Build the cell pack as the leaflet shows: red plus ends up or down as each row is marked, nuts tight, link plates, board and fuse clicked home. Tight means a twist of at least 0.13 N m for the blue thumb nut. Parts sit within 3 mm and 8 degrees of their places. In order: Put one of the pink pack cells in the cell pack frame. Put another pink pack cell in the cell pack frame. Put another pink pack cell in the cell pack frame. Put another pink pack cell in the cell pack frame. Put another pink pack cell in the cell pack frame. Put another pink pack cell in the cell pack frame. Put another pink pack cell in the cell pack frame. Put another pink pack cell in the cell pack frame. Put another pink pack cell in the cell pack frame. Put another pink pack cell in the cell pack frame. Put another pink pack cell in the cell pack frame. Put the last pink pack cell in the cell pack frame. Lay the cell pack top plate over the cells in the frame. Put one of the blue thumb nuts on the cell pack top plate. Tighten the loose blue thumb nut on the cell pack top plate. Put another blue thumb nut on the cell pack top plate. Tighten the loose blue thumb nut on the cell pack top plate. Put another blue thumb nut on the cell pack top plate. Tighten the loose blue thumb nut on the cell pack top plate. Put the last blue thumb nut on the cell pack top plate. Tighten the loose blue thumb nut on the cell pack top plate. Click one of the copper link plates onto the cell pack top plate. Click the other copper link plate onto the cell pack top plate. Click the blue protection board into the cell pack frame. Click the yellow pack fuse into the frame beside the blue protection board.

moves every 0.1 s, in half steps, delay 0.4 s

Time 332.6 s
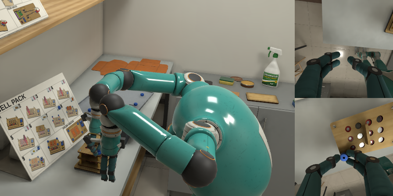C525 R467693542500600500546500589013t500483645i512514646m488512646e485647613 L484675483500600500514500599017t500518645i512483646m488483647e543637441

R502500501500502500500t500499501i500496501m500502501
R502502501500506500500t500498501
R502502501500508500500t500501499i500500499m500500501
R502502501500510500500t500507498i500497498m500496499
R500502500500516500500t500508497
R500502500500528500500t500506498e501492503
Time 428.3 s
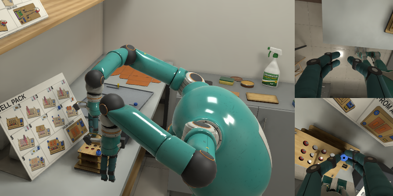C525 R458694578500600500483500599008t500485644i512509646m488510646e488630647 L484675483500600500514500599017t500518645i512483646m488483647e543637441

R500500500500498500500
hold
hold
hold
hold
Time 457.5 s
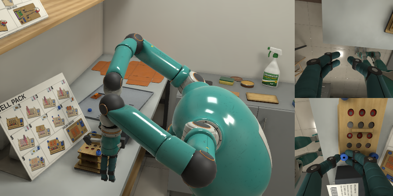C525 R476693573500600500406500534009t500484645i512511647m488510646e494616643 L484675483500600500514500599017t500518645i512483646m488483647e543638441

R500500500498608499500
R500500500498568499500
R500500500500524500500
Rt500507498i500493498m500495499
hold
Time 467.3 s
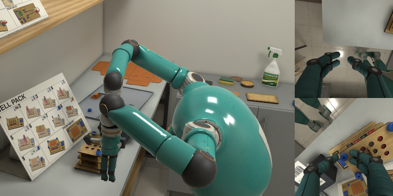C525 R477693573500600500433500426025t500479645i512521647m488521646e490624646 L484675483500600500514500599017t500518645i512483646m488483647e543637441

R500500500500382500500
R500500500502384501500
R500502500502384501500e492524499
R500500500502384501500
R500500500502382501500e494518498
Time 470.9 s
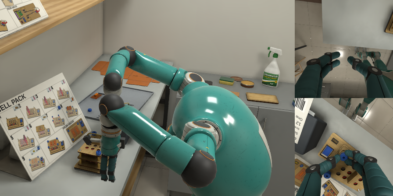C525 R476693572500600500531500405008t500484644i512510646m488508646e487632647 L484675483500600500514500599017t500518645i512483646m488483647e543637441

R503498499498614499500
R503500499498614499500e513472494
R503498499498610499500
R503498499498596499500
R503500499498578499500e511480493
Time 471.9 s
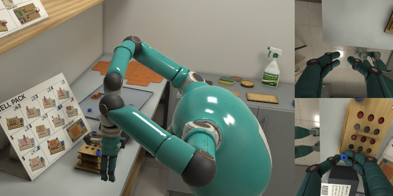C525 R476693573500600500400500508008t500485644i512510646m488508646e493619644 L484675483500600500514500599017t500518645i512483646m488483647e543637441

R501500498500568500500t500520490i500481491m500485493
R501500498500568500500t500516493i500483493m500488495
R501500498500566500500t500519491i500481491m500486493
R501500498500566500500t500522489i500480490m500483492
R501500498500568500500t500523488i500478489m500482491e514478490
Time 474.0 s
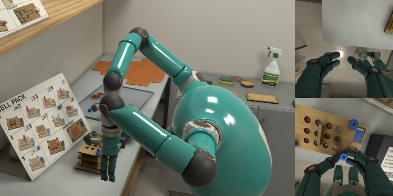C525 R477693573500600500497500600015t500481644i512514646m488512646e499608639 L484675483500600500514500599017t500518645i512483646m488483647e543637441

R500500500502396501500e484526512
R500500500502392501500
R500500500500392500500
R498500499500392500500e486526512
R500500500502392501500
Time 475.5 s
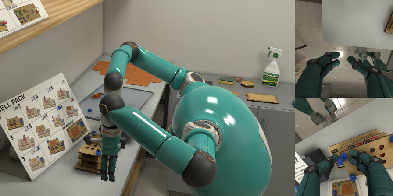C525 R477693573500600500451500413025t500479645i512521646m488520646e489626646 L484675483500600500514500599017t500518645i512483646m488483647e543638441

R500500500500478500500
R500500500
hold
Rt500504500i500496500m500497500
R500500500500502500500t500505500m500496500
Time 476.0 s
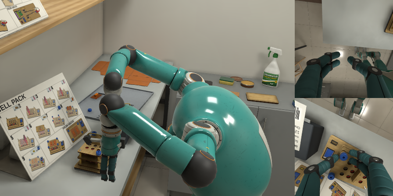C525 R477693573500600500527500404025t500479645i512521646m488520646e487631647 L484675483500600500514500599017t500518645i512483646m488483647e543637441

R500502500500504500500t500505500i500495500
R500502500500506500500t500505500i500495500m500496500
R500502500500506500500t500499500i500495500m500496500
R500502500500504500500i500495500m500496500
R500502500500506500500t500499499i500495500m500496500
R500502500500514500500i500495500m500496500
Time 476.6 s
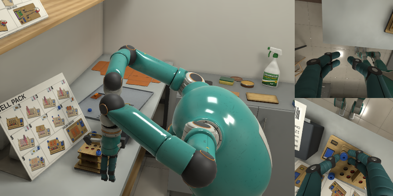C525 R477693573500600500526500403017t500482646i512517646m488517646e487631646 L484675483500600500514500599017t500518645i512483646m488483647e543637441

R500500500500524500500i500500499m500496500
R500500500500540500500t500504499i500497499m500498499
R500500500500558500500t500513495i500491496m500491496
R500500500498566499500t500520491i500486494m500486493
R500500500498566499500t500518492e507482498
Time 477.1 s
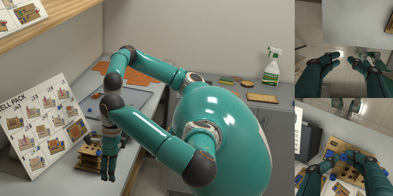C525 R477693573500600500516500401013t500481645i512511647m488512647e487631646 L484675483500600500514500599017t500518645i512483646m488483647e543637441

R498500499500566500500t500518492m500486494
R498498499500568500500t500517493
R497498501500568500500t500518492i500488495m500485494
R497498501500566500500t500520491i500487494m500484493e508482501
R500500500500566500500t500522489i500485493m500482491
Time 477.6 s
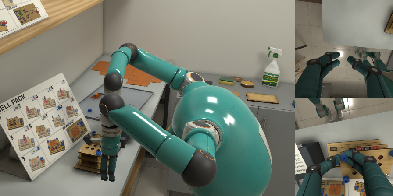C525 R477693573500600500462500407009t500484644i512509645m488511646e488628646 L484675483500600500514500599017t500518645i512483646m488483647e543637441

R499500502498568499500t500524488i500483492m500480490
R499498502498568499500m500479490
R499498502500568500500i500484492e510480495
R499500502500568500500
R499500502500564500500
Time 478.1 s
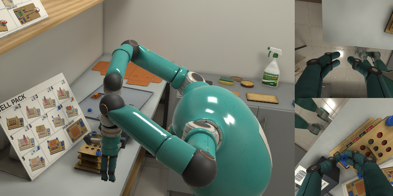C525 R477693572500600500415500447008t500485644i512508645m488512646e490624645 L484675483500600500514500599017t500518645i512483646m488483647e543637441

R499500502500548500500
R499500504500532500500i500487494m500478489
R501500504500524500500
R501500504500522500500i500491495m500477488e507488498
R501500504501522498500
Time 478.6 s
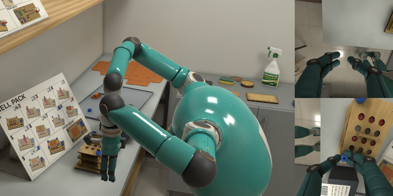C525 R477693572500600500400500505007t500485644i512505645m488512646e492620644 L484675482500600500514500599017t500518645i512483646m488483647e543637441

R500500506501526498500
R500500506500542500500
R500500506500556500500
R499500502500500500500t500523488i500494497m500475488
R501500503i500496498m500474487
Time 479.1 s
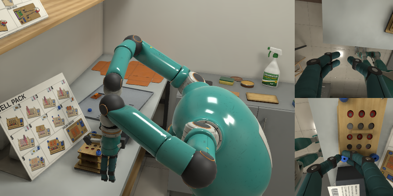C525 R476693572500600500404500527005t500486644i512503644m488513646e493618643 L484675482500600500514500599017t500518645i512483646m488483647e543638441

Ri500503502m500473486
hold
Ri500504503
Rt500522488m500475487
Rt500511495i500502501m500487495
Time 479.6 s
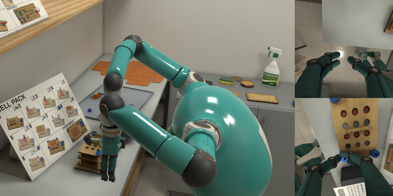C525 R477693572500600500408500539002t500486644i512497641m488514646e493618643 L484675483500600500514500599017t500518645i512483646m488483647e543638441

R499500504501498498500t500499500i500500499m500499500
R500500506501496498500t500498500i500502500m500501500
R499500508t500497500i500504500m500502500
R500500506500496500500t500497499i500506501m500504499
R500500506502494501500t500495500i500517504m500505500
R500502506502486501500t500494501i500524506m500504500
R500502506503478499500t500497501i500529507e499502502
R500504506503450499500i500529508
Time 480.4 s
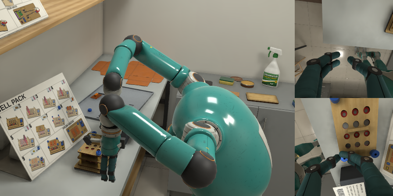C525 R476693572500600499408500538006t500483645i512497640m488516647e493618643 L484675482500600500514500599017t500518645i512483646m488483647e543638441

R501504504500414500500
R500500500500392500500i500501501e487524506
R500500500502388501500i500493499
R501500498502416501500i500491499
R500502500500462500500
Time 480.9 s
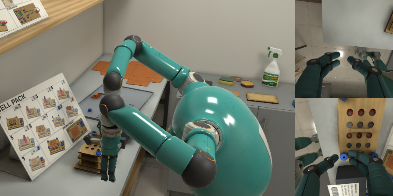C525 R476693573500600500402500518026t500478645i512523646m488520647e493619644 L484675483500600500514500599017t500518645i512483646m488483647e543638441

R500500500500490500500
hold
Rm500499500
R498500499500502500500t500504500i500495500m500495500
R497502501
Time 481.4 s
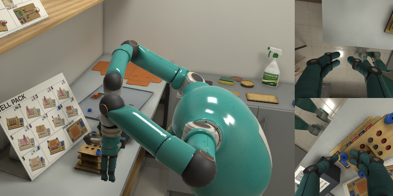C525 R476693573500600500417500444026t500478645i512522647m488520647e490625646 L484675483500600500514500599017t500518645i512483646m488483647e543638441

R499502502500502500500t500504500i500495500m500495500
R500502500500504500500t500504500i500495500m500495500
R500502500t500504500i500495500m500495500
R500502500500502500500t500499500i500495500m500495500
R500502500500504500500i500495500m500495500
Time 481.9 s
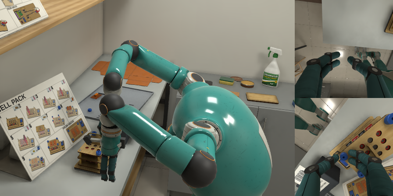C525 R476693573500600500417500444020t500481645i512518647m488517647e490625646 L484675483500600500514500599017t500518645i512483646m488483647e543637441

R500502500500508500500i500500499m500495500
R500502500501512498500t500501500i500499500m500499500
R502502501501518498500t500512496i500492497m500493497
R501504503500524500500t500522490i500484493m500485492e505490497
R502502501500530500500t500527486i500479490m500480489
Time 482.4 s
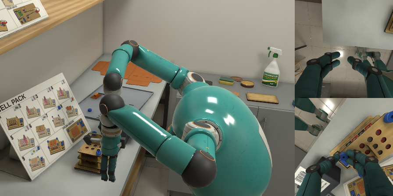C525 R476693573500600500416500446013t500482645i512513647m488511647e490625646 L484675483500600500514500599017t500518645i512483646m488483647e543637441

R500502500500532500500m500481490
R500500500500532500500m500481491
R500500500500526500500
R500500500500518500500
R499500502500514500500
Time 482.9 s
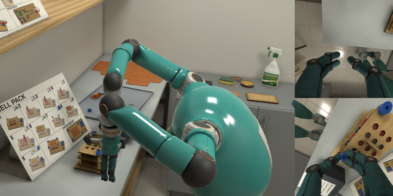C525 R476694573500600500407500463008t500484644i512511646m488509646e491623645 L484675483500600500514500599017t500518645i512483646m488483647e543638441

R499500502500512500500
R499502502500510500500
R499502502500510500500
R499500502500512500500
R499500502501512498500
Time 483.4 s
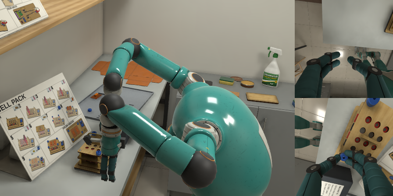C525 R476694573500600500401500483008t500485644i512509646m488509646e491622645 L484675483500600500514500599017t500518645i512483646m488483647e543638441

R500500500500498500500
hold
hold
hold
hold
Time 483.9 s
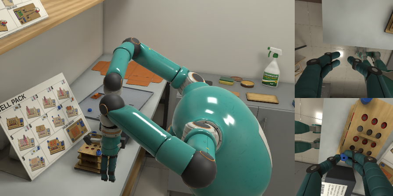C525 R476693573500600500400500493007t500485644i512509645m488509646e492621644 L484675482500600500514500599017t500518645i512483646m488483647e543638441

Rt500518492i500487494m500486494
Rt500505498i500496498m500496498
Rt500499500i500501500m500501500
Rt500498500i500502500m500502500
Rt500497500i500503500m500503500
Rt500496500i500505500m500505500
Rt500493500i500510500m500511500
Rt500495500i500511500m500511500
Rt500499500i500507500m500511500
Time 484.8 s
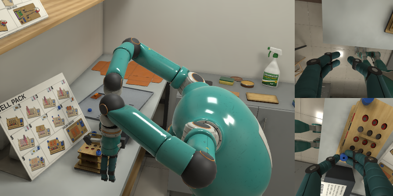C525 R476693573500600500401500490012t500482645i512511646m488512646e491621645 L484675483500600500514500599017t500518645i512483646m488483647e543638441

Rt500501501i500503501
Ri500500501
Rm500500501
R500498500m500497500
R500490500m500496500
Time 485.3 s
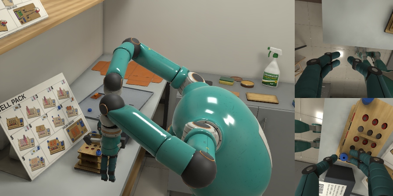C525 R476693573500600500401500490029t500477645i512522646m488524646e491621645 L484675483500600500514500599017t500518645i512483646m488483647e543638441

R498480506500496500500
R493470521500486500500m500498500
R486466542500474500500
R475476570500460500500
R465490594502448501500e514516578
R461498607503440499500e520520586
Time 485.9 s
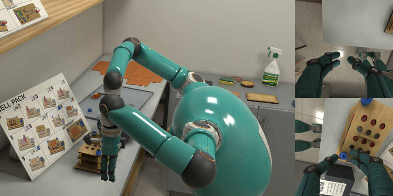C525 R476691573500600500401500489028t500477646i512522647m488523646e492621645 L484675483500600500514500599017t500518645i512483646m488483647e543638441

R460498609503438499500e525524586
R460498611502438501500e528526581
R460500611502438501500e532526576
R460502611502438501500e533526567
R460504611502438501500e533524559
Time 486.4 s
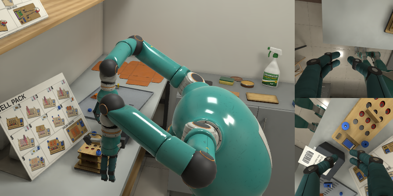C525 R469686593500600500413500451028t500477646i512522647m488522646e496623663 L484675483500600500514500599017t500518645i512483646m488483647e543638441

R460508609502438501500e533522553
R460512609502438501500
R460516609502438501500
R460520609502438501500
R458520608502438501500
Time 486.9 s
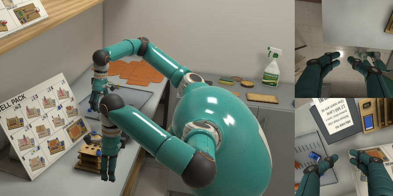C525 R459687624500600500454500411027t500477646i512522647m488522646e505631683 L484675483500600500514500599017t500518645i512483646m488483647e543638441

R461522607502440501500
R465524596502446501500e510516514
R470528581502454501500e506512508
R481534551502470501500e503510505
R490538524502484501500e501514504
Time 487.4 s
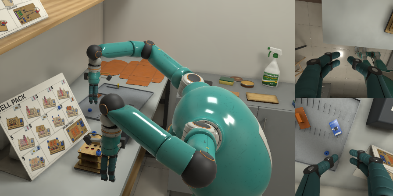C525 R448691654500600499510499400027t500477646i512522647m488522646e511638693 L484675483500600500514500599017t500518645i512483646m488483647e543638441

R497530510
R498518499
R501508498
hold
hold
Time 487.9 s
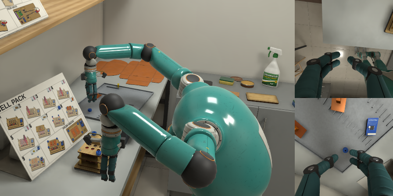C525 R442699672501600500543500410027t500477646i512522647m488522646e513642696 L484675483500600500514500599017t500518645i512483646m488483647e543638441

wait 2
R498508499t500503500i500497500m500497500
R499518497t500505499i500496499
R500530494t500503500i500497500
R500536494t500505498i500495498m500497499
R499536496t500499500i500499500m500499500
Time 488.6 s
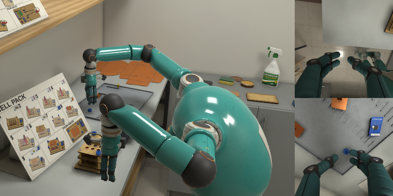C525 R442702672500600500544500410027t500477646i512522647m488522646e513643696 L484675483500600500514500599017t500518645i512483646m488483647e543638441

R501532496
R501522498t500498501i500502501
R500512500
R500506500
hold
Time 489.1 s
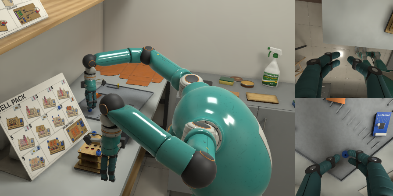C525 R442710671500600500544500410018t500483645i512517646m488518646e512646696 L484675483500600500514500599017t500518645i512483646m488483647e543638441

hold
Rt500504500i500496500m500497500
R500498500499498502500t500505500i500495500m500496500
Rt500505500i500495500m500496500
R499498502500500500500t500505500i500495500m500496500
Rt500501500i500495500m500501500
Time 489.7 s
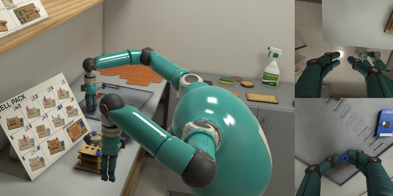C525 R442713671500600500544500410021t500480645i512518647m488519646e511647696 L484675483500600500514500599017t500518645i512483646m488483647e543638441

R500500500i500495500m500501500
Rt500504498i500498499m500497499
Rt500508497i500497498m500494498
Rt500506498i500499498m500496499
Ri500497498m500496499
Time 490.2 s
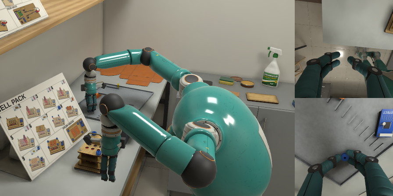C525 R442713671500600500544500410012t500485646i512513647m488516647e512647697 L484675483500600500514500599017t500518645i512483646m488483647e543638441

R500498500t500506498i500496499m500495499
R500490500i500495499
R502478494500498500500
R507464477500490500500i500495498m500494498
R514454456500478500500e500478494
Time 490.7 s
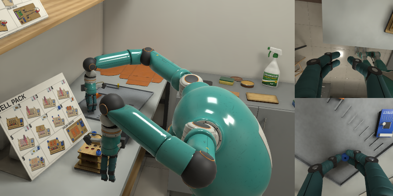C525 R442713671500600500544500410011t500486645i512513646m488516647e512647697 L484675483500600500514500599017t500518645i512483646m488483647e543638441

R521450429500466500500e494474487
R526452406500454500500e487474481
R530454396502450501500
R533454393502448501500
R533454391501448498500
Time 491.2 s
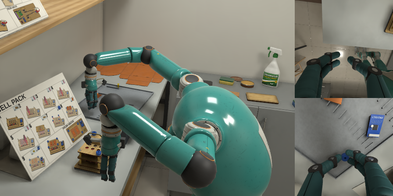C525 R443705666500600500551500414010t500486645i512512646m488515647e512644696 L484675483500600500514500599017t500518645i512483646m488483647e543638441

R531456390499448497500
R531462390500446500500e467476452
R531470390500446500500
R528482387500448500500
R521492385501448498500
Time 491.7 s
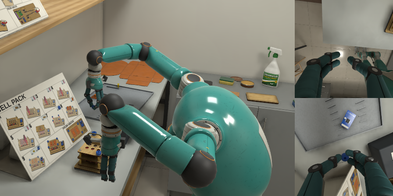C525 R451692638499600500584501446010t500486645i512512646m488515647e506638689 L484675483500600500514500599017t500518645i512483646m488483647e543637441

R507498382501448498500e453496411
R492500382500448500500e459494405
R484500381499448502500
R480500380500448500500
R478498381500448500500t500508497m500493497
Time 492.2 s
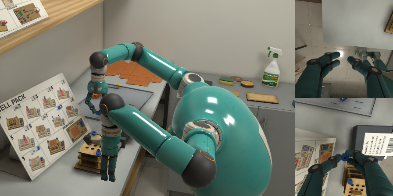C525 R458686608500600500600500494010t500486645i512512646m488515647e495635672 L484675483500600500514500599017t500518645i512483646m488483647e543638441

R478500381499448502500i500495498e488506381
R480500382497448501500e498504375
R480502388499452502500e510506377
R483508410499462502500
R487512437499472502500
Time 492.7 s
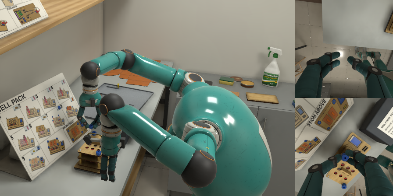C525 R454685575501600501591499542010t500486645i512512646m488515647e485636642 L484675483500600500514500599017t500518645i512483646m488483647e543637441

R490512467499484502500
R495510488
R498508499
hold
hold
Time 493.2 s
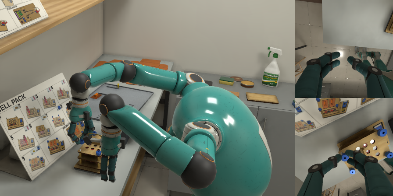C525 R449687549501600500567499574010t500486645i512512646m488515646e487638612 L484675482500600500514500599017t500518645i512483646m488483647e542638441

hold
hold
R499502502
R499508502
R499512502
R499514502
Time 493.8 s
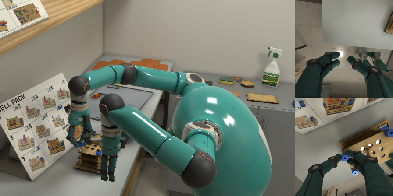C525 R449689547500600500566500576010t500486645i512512646m488515646e487639610 L484675483500600500514500599017t500518645i512483646m488483647e542638441

R499514502
R500512500
R500508500
R500506500
hold
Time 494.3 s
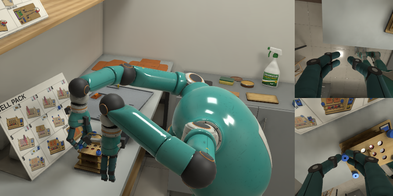C525 R448691548500600500566500575010t500486645i512512646m488515646e487641611 L484675483500600500514500599017t500518645i512483646m488483647e543638441

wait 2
R499502502500516500500t500511495i500495498m500492497
R499502502498538499500t500512495i500494498m500491497
R499502502498570499500e499496504
R501502503500598500500
R501502503500612500500e499492502
